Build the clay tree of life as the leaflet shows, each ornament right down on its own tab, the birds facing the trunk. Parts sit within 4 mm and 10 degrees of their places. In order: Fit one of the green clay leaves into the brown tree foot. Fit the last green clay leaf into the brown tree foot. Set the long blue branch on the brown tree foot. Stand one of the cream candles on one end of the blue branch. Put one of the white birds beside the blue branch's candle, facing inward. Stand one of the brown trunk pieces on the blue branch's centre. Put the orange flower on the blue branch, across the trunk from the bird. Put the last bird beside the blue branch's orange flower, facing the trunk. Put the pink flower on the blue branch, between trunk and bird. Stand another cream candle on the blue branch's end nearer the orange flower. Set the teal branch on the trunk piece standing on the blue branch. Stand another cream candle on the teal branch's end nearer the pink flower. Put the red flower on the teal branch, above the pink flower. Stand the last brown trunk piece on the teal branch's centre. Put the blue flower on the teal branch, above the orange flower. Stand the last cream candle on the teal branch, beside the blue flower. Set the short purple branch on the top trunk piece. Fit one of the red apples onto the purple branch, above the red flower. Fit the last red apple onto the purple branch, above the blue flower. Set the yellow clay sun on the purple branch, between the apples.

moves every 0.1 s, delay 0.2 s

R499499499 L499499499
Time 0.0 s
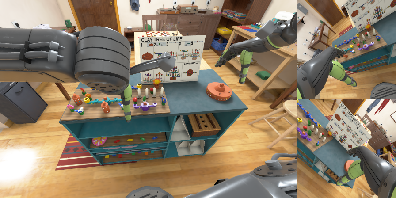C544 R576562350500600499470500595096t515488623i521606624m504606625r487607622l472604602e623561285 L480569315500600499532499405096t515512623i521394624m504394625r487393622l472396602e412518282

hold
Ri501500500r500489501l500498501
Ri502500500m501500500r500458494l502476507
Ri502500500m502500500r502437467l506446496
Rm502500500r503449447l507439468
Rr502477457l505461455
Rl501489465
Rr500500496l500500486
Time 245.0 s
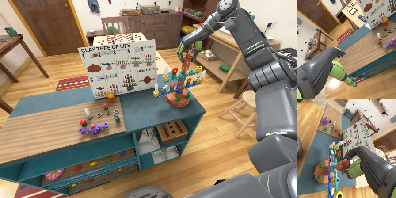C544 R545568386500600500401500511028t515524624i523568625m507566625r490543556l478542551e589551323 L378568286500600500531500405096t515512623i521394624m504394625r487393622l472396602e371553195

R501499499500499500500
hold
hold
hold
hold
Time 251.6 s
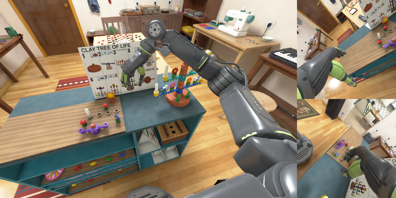C544 R481584352500600501410500457031t515524625i523569625m506570625r490540566l478539560e563561332 L378568286500600500531500405096t515512623i521394624m504394625r487393622l472396602e371553196

R465538480500489501500
R476537486500492501500
R486535492500495500500
R495529496
R500522498
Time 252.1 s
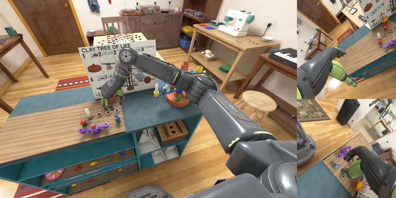C544 R461606340500600500421500439031t515524625i523569625m506570625r490540566l478539560e545571331 L379568286500600500531500405096t515512623i521394624m504394625r487393622l472396602e372553196

R501511500500500501500
hold
hold
hold
hold
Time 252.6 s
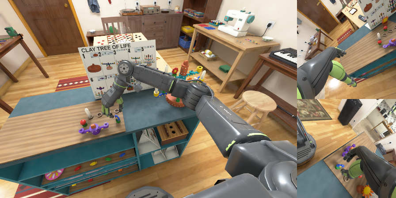C544 R460614340500600500421500438031t515524625i523569625m506570625r490540566l478539560e545575330 L379568286500600500531500405096t515512623i521394624m504394625r487393622l472396602e372553196

R502499499
hold
R502504499500499500500t501504499i500499500m500498499
R501514498500496500500t501509499i500497500m500496499r500500498l501500498
R501520498500496500500t500504500i500499500m500499500r500500499l501500500
R502518499t500507498i500497499m500497499r500500499l500500499
R502511500t500496500i500501500m500501500r500500501l500500501
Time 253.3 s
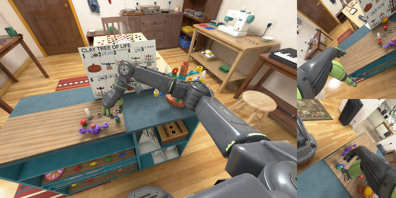C544 R460617340500600500423500436026t515527624i523568625m506568625r490540566l478539559e544576329 L379568286500600500531500405096t515512623i521394624m504394625r487393622l472396602e372553196

R501505499m500501501
hold
hold
R501498500
hold
